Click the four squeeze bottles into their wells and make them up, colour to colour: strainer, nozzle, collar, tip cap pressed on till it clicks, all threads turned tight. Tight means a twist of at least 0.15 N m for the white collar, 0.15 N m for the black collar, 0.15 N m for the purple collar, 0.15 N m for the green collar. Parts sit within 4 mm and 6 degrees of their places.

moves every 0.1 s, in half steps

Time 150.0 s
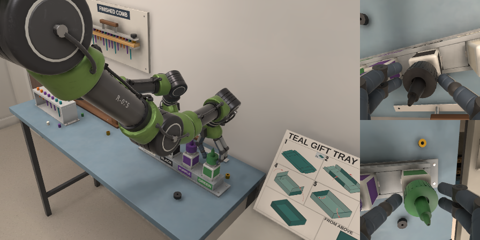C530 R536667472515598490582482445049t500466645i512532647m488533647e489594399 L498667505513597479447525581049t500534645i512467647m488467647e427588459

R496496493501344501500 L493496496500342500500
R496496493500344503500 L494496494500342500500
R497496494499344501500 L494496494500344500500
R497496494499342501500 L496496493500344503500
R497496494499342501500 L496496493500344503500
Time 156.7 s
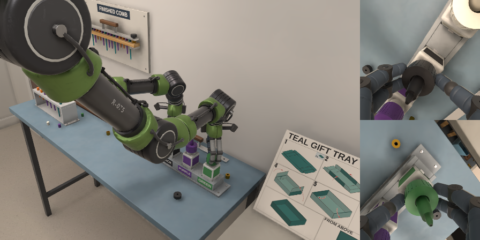C530 R536667472500598482505482402037t500473645i512526647m488526646e485597397 L499667506491597477533525591037t500528645i512474647m488474647e426589459

R503502500503586497500 L501502499503588497500
R500502500501550499500 L499502499503550497500
hold
L497502500
L497502500499504499500
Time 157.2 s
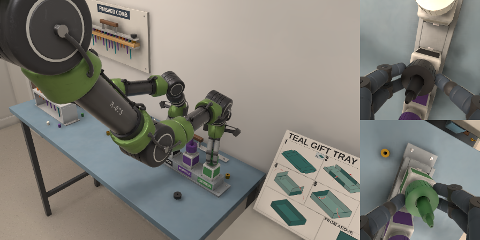C530 R536667472495598483476482405037t500473645i512526647m488527646e484598395 L499668506485597482559524577037t500528645i512473647m488474647e425591458

hold
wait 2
R499502499t500507499i500494499m500493499 L496502501500500500500t500493498i500508498m500506499
R499504499501502499500t500508499 L494504500500502500500t500492498i500509498
R499506499501510499500m500492498 L496506499500510500500
R499506499500520500500 L496506499500520500500
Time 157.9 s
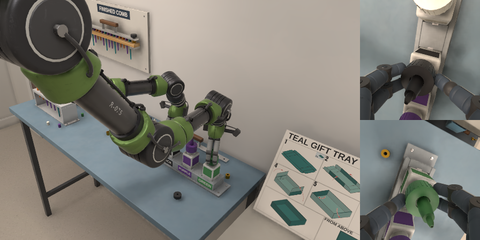C530 R536668472495599484474483405036t500474645i512526647m488527647e483598395 L499668506485597482561524576036t500527645i512473647m488474647e425590458

R499508499500532500500i500493498 L496508499500530500500
R499508499500538500500 L497508500500536500500
R499508499500530500500 L497508500500530500500
hold
hold
